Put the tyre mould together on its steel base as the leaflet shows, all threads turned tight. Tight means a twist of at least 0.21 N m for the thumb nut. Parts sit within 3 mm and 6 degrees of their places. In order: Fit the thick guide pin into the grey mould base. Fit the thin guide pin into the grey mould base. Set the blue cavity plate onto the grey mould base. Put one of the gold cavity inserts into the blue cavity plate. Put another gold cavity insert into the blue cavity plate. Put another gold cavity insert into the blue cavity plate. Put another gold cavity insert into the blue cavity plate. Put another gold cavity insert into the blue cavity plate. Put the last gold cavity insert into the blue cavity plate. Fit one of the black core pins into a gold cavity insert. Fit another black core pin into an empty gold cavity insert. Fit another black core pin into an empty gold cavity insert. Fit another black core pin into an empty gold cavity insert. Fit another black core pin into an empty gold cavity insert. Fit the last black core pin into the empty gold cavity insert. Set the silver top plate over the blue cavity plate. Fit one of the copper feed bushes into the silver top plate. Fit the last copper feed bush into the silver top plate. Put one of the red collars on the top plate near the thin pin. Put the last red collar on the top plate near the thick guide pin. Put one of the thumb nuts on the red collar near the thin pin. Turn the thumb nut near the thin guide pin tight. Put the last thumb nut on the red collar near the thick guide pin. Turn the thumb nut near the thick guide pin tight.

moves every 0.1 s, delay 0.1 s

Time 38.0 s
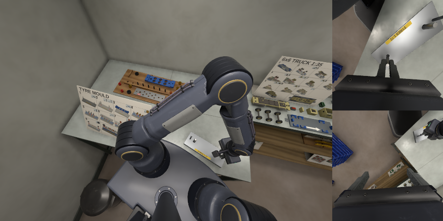C562 R637608247500600500438500579110e574533202 L572683280500600500482500598010e532560301 E535561

hold
hold
hold
L498499501
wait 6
L498500500
L498502499499500500500
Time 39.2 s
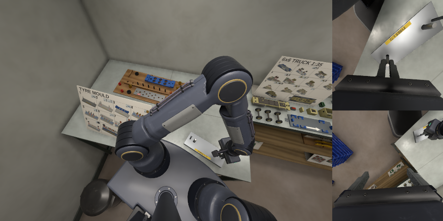C562 R637608247500600500438500579110e574533203 L571683281500600500482500598010e532560302 E535561

L498503499
L499502500
L499502500
L499502500
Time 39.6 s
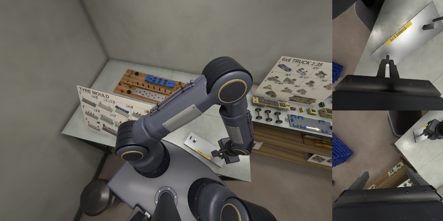C562 R637608247500600500438500579110e574533203 L571684280500600500482500598010e533561302 E535561

L498502500
hold
L499502500
L499503500
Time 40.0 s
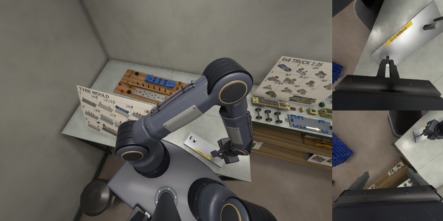C562 R637608247500600500438500579110e574533203 L571685280500600500482500598010e533561302 E535561

L499504500
L499504500
L499504499
L499504499
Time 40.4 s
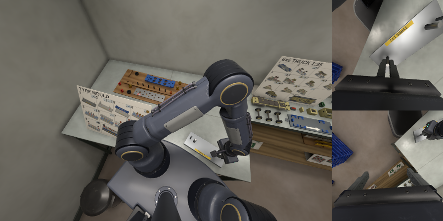C562 R637608247500600500438500579110e574533203 L571687281500600500482500598010e534563302 E535561

L499503500
hold
hold
L499499500
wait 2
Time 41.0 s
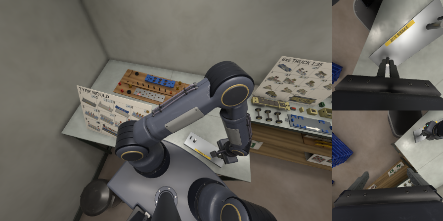C562 R637608247500600500438500579110e574533203 L571688281500600500482500598010e535564301 E535561

hold
L499499499500500500540
L499499499500500500540
L499500500500500500540
L499500500500500500540
L499499500500500500540
L499499500500500500538
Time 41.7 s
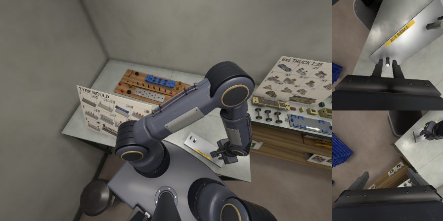C562 R637608247500600500438500579110e574533203 L571689280500600500482500598034e535564301 E535561

hold
hold
hold
hold
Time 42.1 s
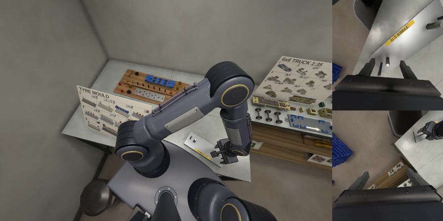C562 R637608247500600500438500579110e574533203 L571689281499600500482500598072e535564301 E535561

L498497500500500499500
L498491500
L497482501
L495472505
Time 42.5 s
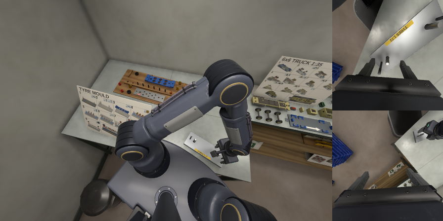C562 R637608247500600500438500579110e574533203 L571686281500600500482500598072e534562301 E535561

L491467513500501500500
L483472525
L476482536500502500500
L473491542500504500500
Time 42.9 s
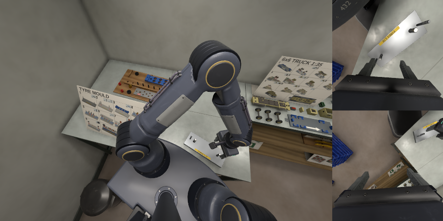C562 R637608247500600500438500579110e574533203 L566674289500600500483500599072e524554307 E535561

L472496545500505500500
L472499544500504500500
L471500544500504500500
L470500545500505500500
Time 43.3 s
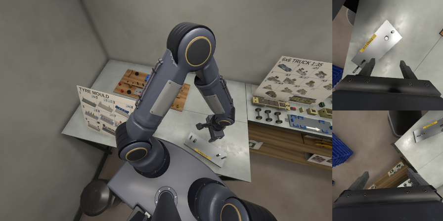C562 R638608246500600500438500579110e574533203 L554673308500600499490501599072e512550319 E535561

L471500544500505501500
L471500545501505501500
L471500545501506500500
L471499545500506500500
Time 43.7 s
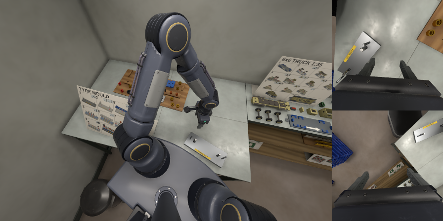C562 R638608246500600500438500579110e574533202 L542673328500600500498500600072e499550329 E535561

L472499544500506500500
L471500545500506500500
L470500546501506500500
L471499545501505500500
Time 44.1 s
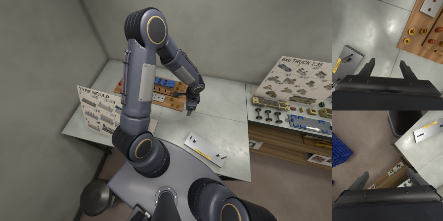C562 R638608246500600500438500579110e574533202 L530673347500600499507501600072e485552337 E535561

L472500543500505500500e472510514
L472500545500506500500
L471500546500506500500
L472500544500506500500
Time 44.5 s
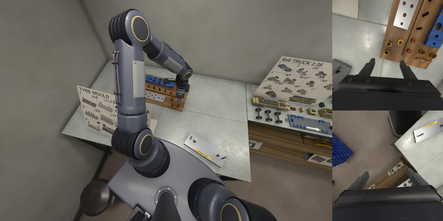C562 R638608246500600500438500579110e574533202 L518673367500600499516501599072e472556343 E535561

L472500543501506500500
L472499543501505500500
L472499544501505500500
L472500545500505500500
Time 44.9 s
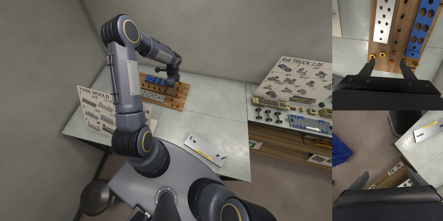C562 R638608246500600500438500579110e574533202 L506673387500600499524501597072e464561347 E535561

L472500544500504500500
L472501544501504500500
L473504542501504500500
L476510538500503500500
